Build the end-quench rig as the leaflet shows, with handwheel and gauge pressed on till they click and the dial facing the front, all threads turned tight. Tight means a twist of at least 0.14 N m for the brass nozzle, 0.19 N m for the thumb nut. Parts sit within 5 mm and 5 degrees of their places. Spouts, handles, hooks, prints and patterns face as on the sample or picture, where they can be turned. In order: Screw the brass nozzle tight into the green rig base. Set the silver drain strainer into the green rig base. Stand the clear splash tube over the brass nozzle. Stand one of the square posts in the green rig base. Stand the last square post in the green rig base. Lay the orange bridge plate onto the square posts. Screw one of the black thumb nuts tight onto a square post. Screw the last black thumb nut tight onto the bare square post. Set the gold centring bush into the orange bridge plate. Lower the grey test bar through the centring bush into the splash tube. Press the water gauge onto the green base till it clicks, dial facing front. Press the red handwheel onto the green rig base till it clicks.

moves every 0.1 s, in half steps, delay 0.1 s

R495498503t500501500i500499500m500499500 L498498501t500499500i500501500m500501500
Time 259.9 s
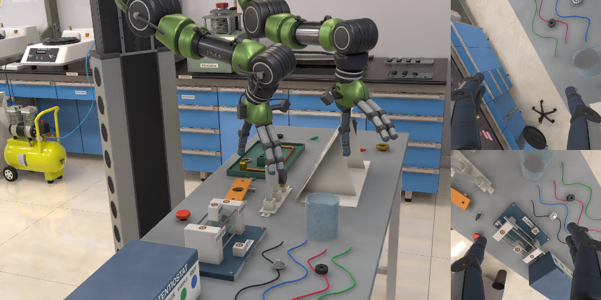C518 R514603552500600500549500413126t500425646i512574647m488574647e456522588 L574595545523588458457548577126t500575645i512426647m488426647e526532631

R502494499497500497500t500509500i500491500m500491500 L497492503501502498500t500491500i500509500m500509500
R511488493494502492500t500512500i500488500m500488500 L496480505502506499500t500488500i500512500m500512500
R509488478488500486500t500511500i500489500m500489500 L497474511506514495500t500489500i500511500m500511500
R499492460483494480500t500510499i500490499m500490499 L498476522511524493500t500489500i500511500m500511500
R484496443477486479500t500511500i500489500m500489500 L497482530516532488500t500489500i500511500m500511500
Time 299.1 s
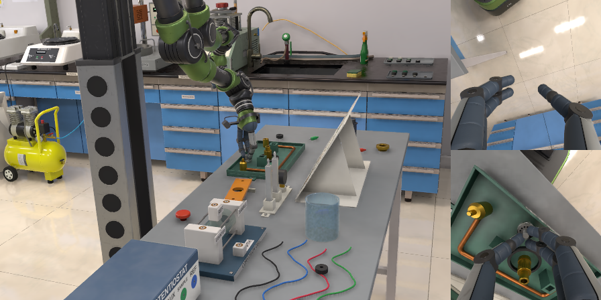C518 R513649694500600500460500592001t500489645i512510647m488505645e467550646 L489622843500600500430500571038t500529645i512473646m488473647e475553749

Rt500502499i500496498 L504488493500502500500
R498498499t500501500i500499500 L510478486500506500500
Rt500499500i500501500m500501500 L527476464502516501500
R499494498t500498500i500502500m500503500 L544484444502526501500
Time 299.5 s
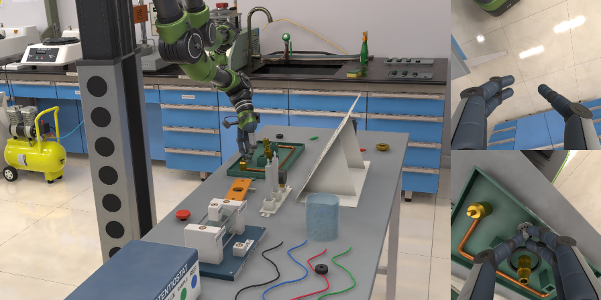C518 R513649694500600500460500592002t500489646i512511647m488505645e467550646 L490620842500600500431500573038t500529645i512473646m488473647e475553748

R499478496t500496500i500503500m500504500 L557494429500536500500
R502460488t500495500i500504500m500505500 L562500427500540500500
R509442463500498500500t500495500i500505500m500508501 L559504428500540500500
R518430434m500508501 L557506429500540500500
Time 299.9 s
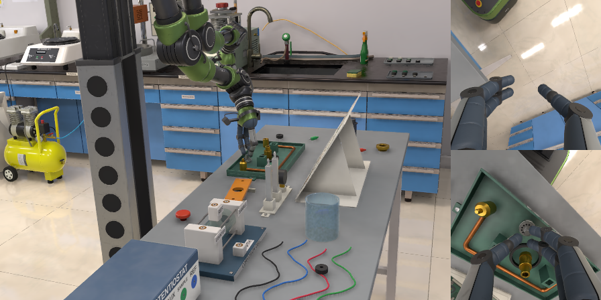C518 R513645693500600500460500592010t500485646i512514647m488509645e465551644 L499619831500600500447500585038t500529645i512473646m488473647e474555738

R526430406500496500500 L552508436500536500500
R531436390500494500500t500497500i500503500m500506501 L546508443500530500500
R534444379t500489500i500510499m500512500 L534510456501522498500
R535450377498494499500t500481500i500518499m500519500 L524512470499514498500
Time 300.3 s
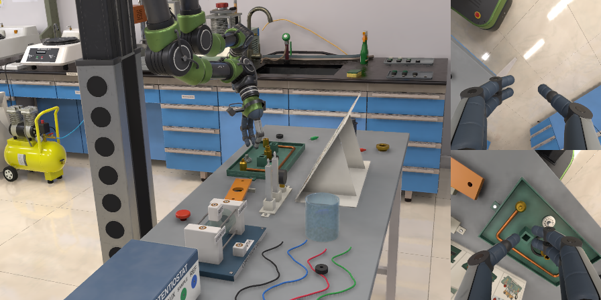C518 R517634678500600500457500590019t500481646i512518647m488517647e459555630 L508620821499600501466499594038t500529645i512473646m488473647e471556730

R535454375498494499500t500475500i500525500m500525500
R535458375498492499500t500473500i500528500m500528500 L504504493
R535460375t500475500i500526500m500526500
R536460373499494498500 L499498498500500500500
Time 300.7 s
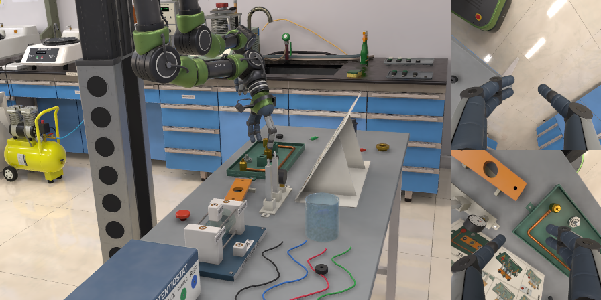C518 R524626657499600500454499589074t500453646i512545647m488545647e452556619 L511622818500600500470500595038t500529645i512473646m488473647e470556728

R536460373499494498500
R536460373499492498500t500497499
R538460374498492499500
R538460374498492499500
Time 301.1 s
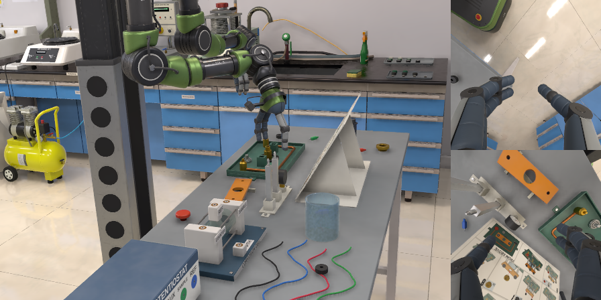C518 R530620635500600500450500587099t500441646i512558647m488557647e445557614 L511622818500600500470500595038t500529645i512473646m488473647e470556728

R537460375498494499500
R535460375498494499500
R535460375499494498500
R538460374499492498500
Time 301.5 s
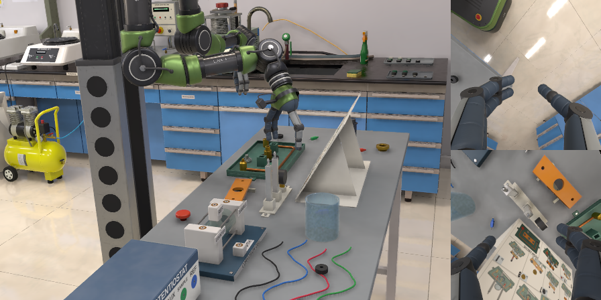C518 R537613614499600500447499585100t500441645i512558647m488557647e442556614 L511622818500600500470500595038t500529645i512473646m488473647e470556728

R538460374
R538460374498494499500
R538466372498494499500
R536476371498492499500
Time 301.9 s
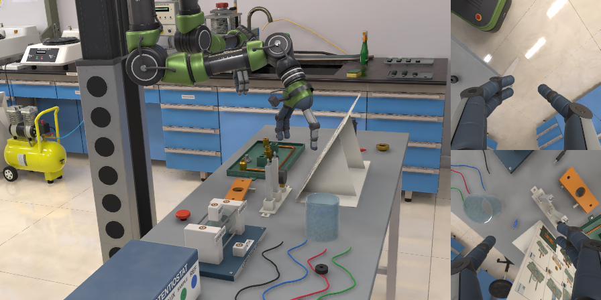C518 R543606593500600500444500583100t500441645i512558647m488557647e447557616 L511622818500600500470500595038t500529645i512473646m488473647e470556728

R536496371
R535520377498494499500
R530554394498494499500
R523580415
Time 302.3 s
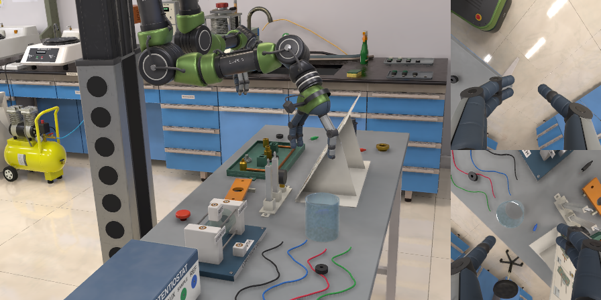C518 R550606571500600500441500580100t500441645i512558647m488557647e456556613 L511622818500600500470500595038t500529645i512473646m488473647e470556728

R514594446501496498500
R507592471501496498500
R501574490
R498554499498498499500
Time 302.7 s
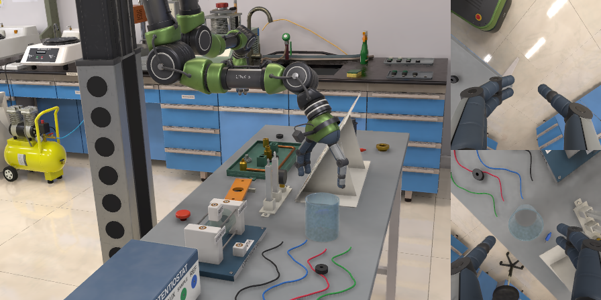C518 R552621562500600501438499579100t500441645i512558647m488558647e462555610 L511622818500600500470500595038t500529645i512473646m488473647e470556728

R498528501
R498512501
hold
hold
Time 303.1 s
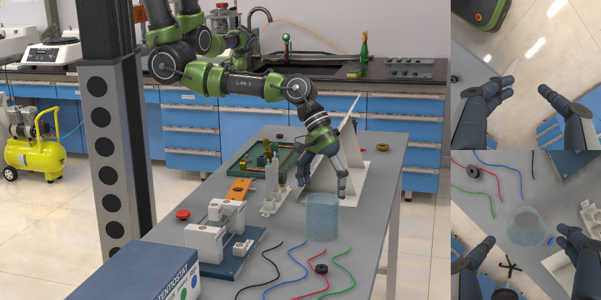C518 R552627562500600500438500578100t500441645i512558647m488558647e463555609 L511622818500600500470500595038t500529645i512473646m488473647e470556728

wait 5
R499514502
R501528502502500499500
R502546501
R500552500
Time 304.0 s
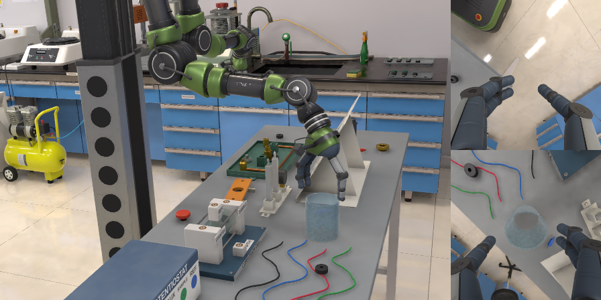C518 R552629562500600500438500578100t500441645i512558647m488558647e464555609 L511622818500600500470500595038t500529645i512473646m488473647e470556728

R498550499
R496540499t500505500i500496500m500496500
R498524499t500506500
R498512499t500506500i500496500m500496500
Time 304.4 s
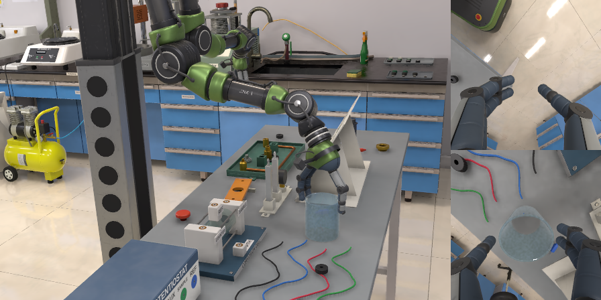C518 R553637562500600501438499578098t500442645i512557647m488557647e466555608 L511622818500600500470500595038t500529645i512473646m488473647e470556728

Rt500506500i500495500m500495500
Rt500506500
Rt500506500i500495500m500495500
Rt500506500i500495500m500495500
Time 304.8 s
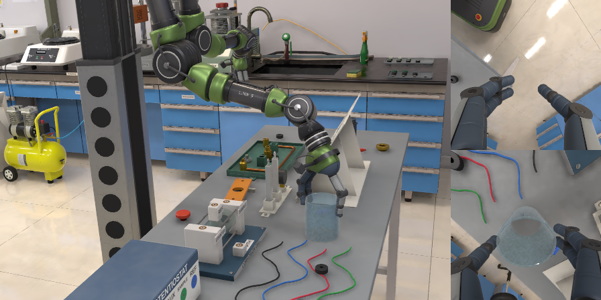C518 R553639562500600501438500578085t500449645i512552647m488552647e467554608 L511622818500600500470500595038t500529645i512473646m488473647e470556728

Rt500506500i500495500m500495500
Rt500506500i500495500m500495500
Rt500503500i500499500m500498500
Rt500507500i500495500m500495500
Rt500511499i500492500m500492500
Rt500512499i500491500m500491500
R498488499t500512499i500490500m500490500
R498470499i500489500m500489500
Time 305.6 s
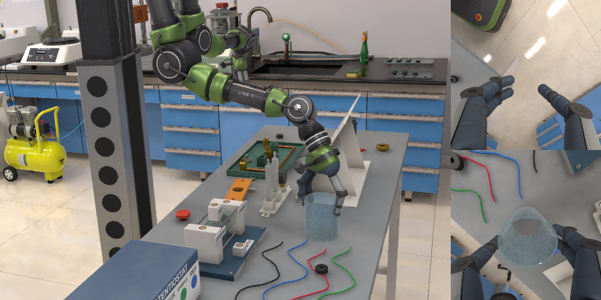C518 R553639562500600501438500578076t500455645i512548647m488548647e466554608 L511622818500600500470500595038t500529645i512473646m488473647e470556728

R498440501
R496408507
R491382516
R486370527
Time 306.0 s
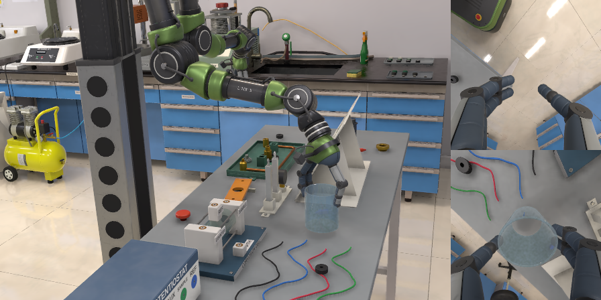C518 R553631563500600500438500578076t500455645i512548647m488548647e464555609 L511622818500600500470500595038t500529645i512473646m488473647e470556728

R479372544
R471380562
R463396581
R454414597
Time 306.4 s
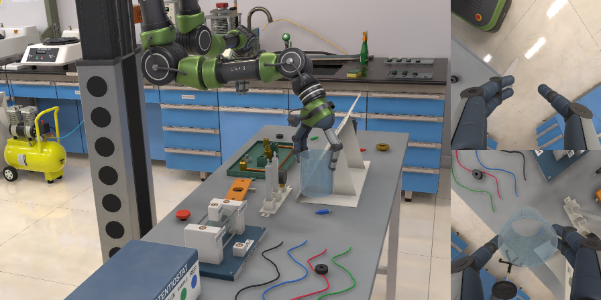C518 R550609569501600500438500578076t500455645i512548647m488548647e457556612 L511622818500600500470500595038t500529645i512473646m488473647e470556728

R450436610
R447456622
R447474628
R448486631
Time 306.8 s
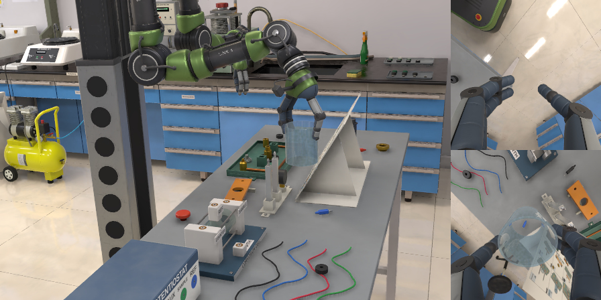C518 R542597587501600500438500578076t500455645i512548647m488548647e447557616 L511622818500600500470500595038t500529645i512473646m488473647e470556728

R452494632
R456496633
R461498637500500500500
R465498638
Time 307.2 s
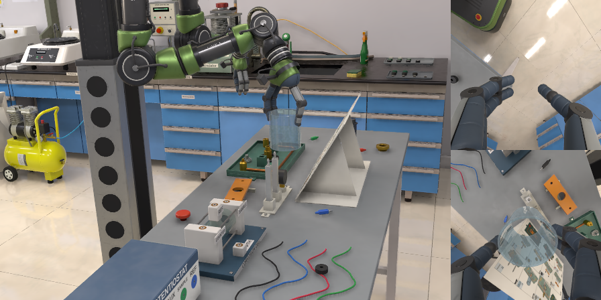C518 R535595609501600500438500578076t500455645i512548647m488548647e439556615 L511622818500600500470500595038t500529645i512473646m488473647e470556728

R471498639
R475496639
R479496640
R485496642
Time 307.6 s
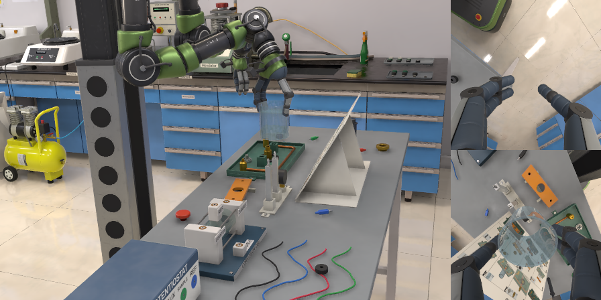C518 R530594633501600499438501578076t500455645i512548647m488548647e441556612 L511622818500600500470500595038t500529645i512473646m488473647e470556728

R489496643
R493496642
R497500643
R499506642
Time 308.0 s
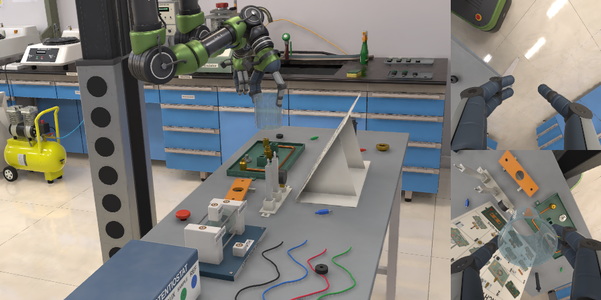C518 R528594657501600499438501578076t500455645i512548647m488548647e451557618 L511622818500600500470500595038t500529645i512473646m488473647e470556728

R502516638
R504530635
R505552623 L496498499
R505574608
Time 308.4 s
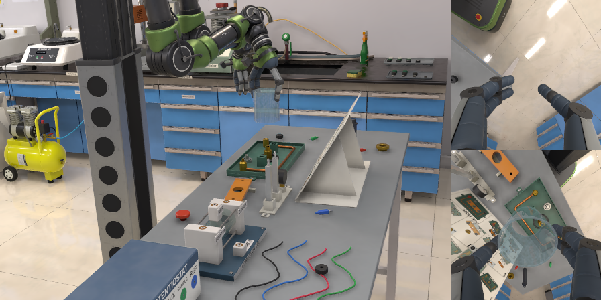C518 R529596681501600499438501578076t500455645i512548647m488548647e461555631 L511622818500600500470500595038t500529645i512473646m488473647e470556728

R504598585
R502616557
R499622531
R498614512
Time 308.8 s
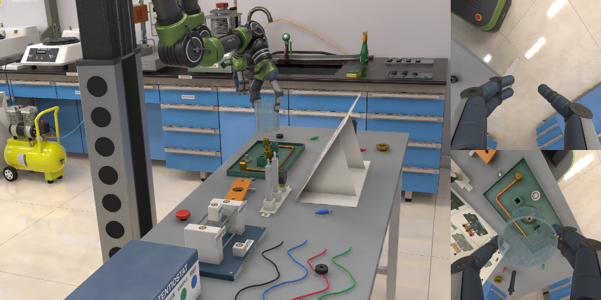C518 R530611697500600499438501578076t500455645i512548647m488548647e467551642 L511622818500600500470500595038t500529645i512473646m488473647e470557728

R498594501
R499568498
R499542498
hold
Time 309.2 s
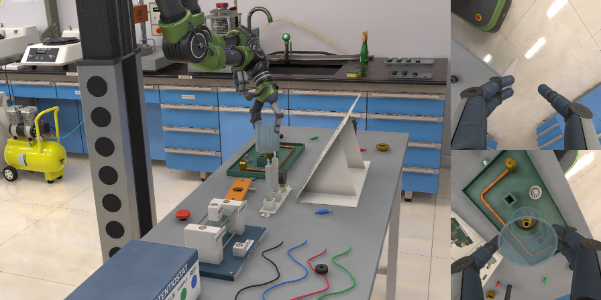C518 R530629698500600499438501578076t500455645i512548647m488548647e470549645 L511622818500600500470500595038t500529645i512473646m488473647e470557728

hold
hold
R497498497
hold
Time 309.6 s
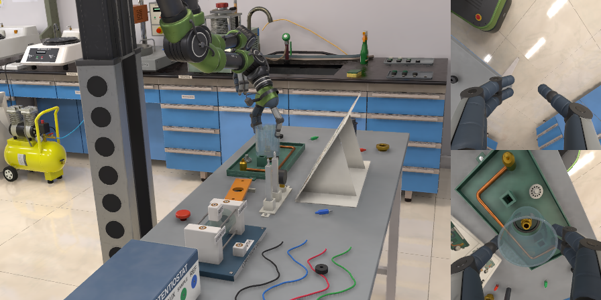C518 R530631699500600500438501578076t500455645i512548647m488548647e470549646 L511622818500600500470500595038t500529645i512473646m488473647e470557728

hold
hold
R499506498
R497512495501500502500
R497516495
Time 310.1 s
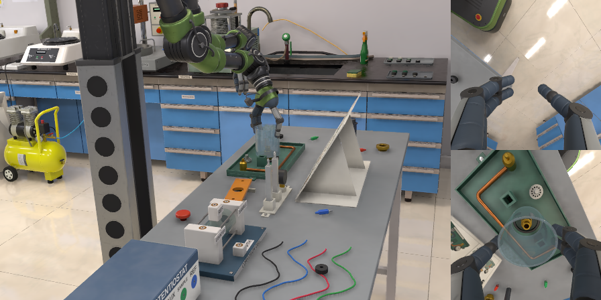C518 R530632698500600500438501578076t500455645i512548647m488548647e470549646 L511622818500600500470500595038t500529645i512473646m488473647e470557728

R499514498
R499514498500500500500
R498514499
R498510499
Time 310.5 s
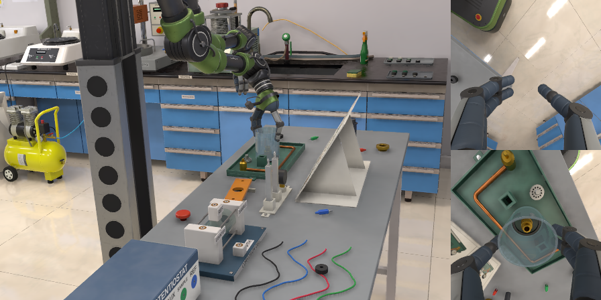C518 R530635698499600500438499578076t500455645i512548647m488548647e471548647 L511622818500600500470500595038t500529645i512473646m488473647e470557728

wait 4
Rt500509500i500492500m500492500
Rt500503500i500497500m500497500
Rt500499500i500501500m500501500
R498496499t500498500i500502500m500502500
Rt500497500i500504500m500504500
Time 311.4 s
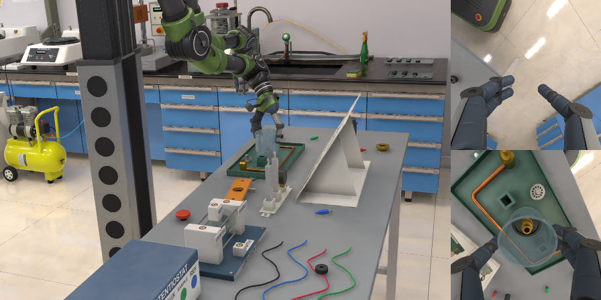C518 R530636698499600500438500578078t500454645i512549647m488549647e471548647 L511622818500600500470500595038t500529645i512473646m488473647e470556728

R499494498t500496500i500504500m500504500
R497480497t500487500i500510500m500510500
R497460495t500489500i500507500m500507500
R498438479500494500500m500504500
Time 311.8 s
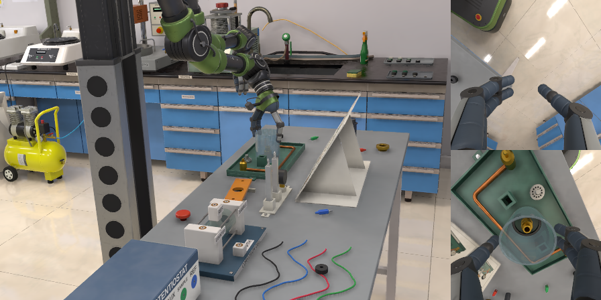C518 R530634698499600500438500578093t500446645i512556647m488556647e471548647 L511622818500600500470500595038t500529645i512473646m488473647e470557728

R497426455500490500500i500501500
R497430420500484500500
R497440393500480500500t500505500i500496500m500497500
R497452372498478499500t500513501i500489500m500489500
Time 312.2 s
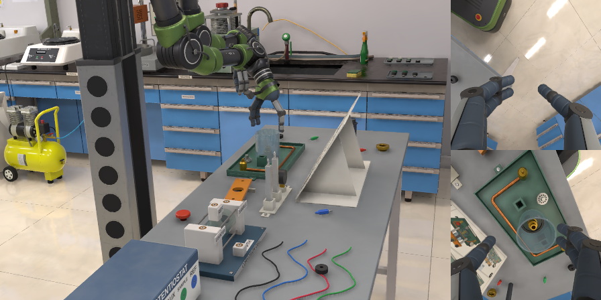C518 R530623690499600500433499574100t500441645i512558647m488558647e466552638 L511622818500600500470500595038t500529645i512473646m488473647e470557728

R495460363499476498500t500513500i500489500m500489500
R496468359499474498500t500512500i500489500m500489500
R496474359501472498500t500511500i500489500m500489500
R496476361500472500500t500512500i500488500m500488500
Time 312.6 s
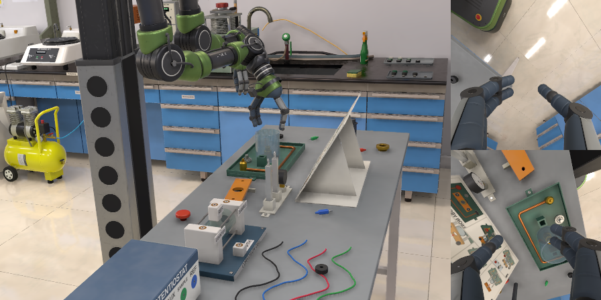C518 R529616667500600500423500564074t500455645i512546647m488546647e454556622 L511622818500600500470500595038t500529645i512473646m488473647e470557728

R496476361498474499500t500512500i500488500m500488500
R496476361498474499500t500512500i500488500m500488500
R496478359499474498500t500512500i500488500m500488500
R496480359499476498500t500511500i500488500m500488500
